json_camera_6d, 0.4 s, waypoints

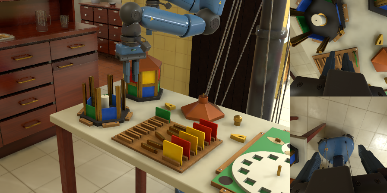R 36 -340 1685, -1 93 38, 31 -36 88, 94. L -50 -64 1148, -2 93 38, 91 -15 40, 20. Base. Camera 526, 1 -93 -38
{"right": {"position": [0.036, -0.340, 1.685], "rotation": [-0.951, -0.126, 0.282, 0.308, -0.356, 0.882], "gripper": 0.094}, "left": {"position": [-0.050, -0.064, 1.148], "rotation": [-0.421, -0.350, 0.837, 0.907, -0.146, 0.395], "gripper": 0.020}, "base": [0.000, 0.000, 0.000]}

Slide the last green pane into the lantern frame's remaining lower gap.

{"right": {"position": [0.036, -0.340, 1.685], "rotation": [-0.951, -0.126, 0.281, 0.308, -0.356, 0.882], "gripper": 0.094}, "left": {"position": [0.052, 0.016, 1.154], "rotation": [-0.729, -0.266, 0.631, 0.685, -0.265, 0.679], "gripper": 0.020}, "base": [0.000, 0.000, 0.000]}
